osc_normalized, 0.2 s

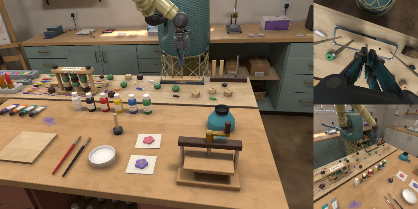R 558 -55 971, 0 0 -100, 16 99 0, 7. Base. Camera 1854 -112 1467, -86 -7 -51, -4 100 -7

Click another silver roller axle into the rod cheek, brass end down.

[-0.001, 0.005, 0.004, 0.000, 0.000, 0.000, 0.57, 0.000, 0.000, 0.000]
